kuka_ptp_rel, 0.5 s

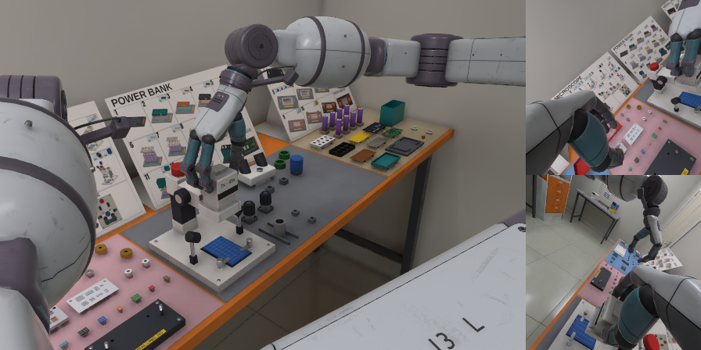R joints 107 24 -75 93 93 -65 -26, 707 129 199, 2 1 -100, -1 100 1, 52, tips 21 22 153, 30 94 155, 6 95 154. L joints 97 75 -64 107 79 -60 12, 726 419 224, 0 0 -100, -94 33 0, 42, tips 21 -27 153, 30 -89 155, 6 -89 154. Torso joints 406. Base. Camera 129 645 608, 59 -66 -47, -75 -66 -2

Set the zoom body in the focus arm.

R: PTP_REL {A1 -0.47, A2 0.05, A3 -0.84, A4 -0.25, A5 -0.21, A6 0.96, A7 -0.49}
R: GRIP(37.5)
L: PTP_REL {A1 -0.09, A2 0.01, A3 -0.05, A4 -0.01, A5 -0.03, A6 0.10, A7 0.00}
L: GRIP(41.9)
SET_torso({t1 0.8})
